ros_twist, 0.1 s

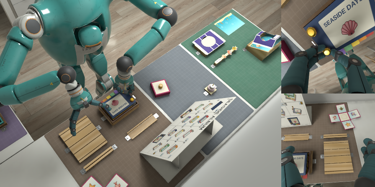R 489 -253 995, 63 -3 -77, -1 -100 3, 126, tips 0 -93 133, 12 92 135, -12 91 135. L 400 -7 877, -1 0 -100, -61 -80 0, 11, tips 0 14 145, 12 -15 147, -12 -14 146. Base. Camera 914 -427 2016, -34 36 -87, 65 76 6

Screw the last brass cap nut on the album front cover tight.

right_twist: {linear: {x: 0.000, y: 0.000, z: 0.000}, angular: {x: 0.00, y: 0.00, z: 0.00}}
right_gripper: {position: 0.126}
right_thumb: {thumb_x: 0.000, thumb_y: 0.000, thumb_z: 0.000}
right_index: {index_x: 0.000, index_y: 0.000, index_z: 0.000}
right_middle: {middle_x: 0.000, middle_y: 0.000, middle_z: 0.000}
left_twist: {linear: {x: -0.005, y: 0.006, z: -0.001}, angular: {x: 0.07, y: 0.02, z: -1.95}}
left_gripper: {position: 0.000}
left_thumb: {thumb_x: 0.000, thumb_y: 0.000, thumb_z: 0.000}
left_index: {index_x: 0.000, index_y: 0.000, index_z: 0.000}
left_middle: {middle_x: 0.000, middle_y: 0.000, middle_z: 0.000}
cmd_vel: {linear: {x: 0.000, y: 0.000}, angular: {z: 0.00}}
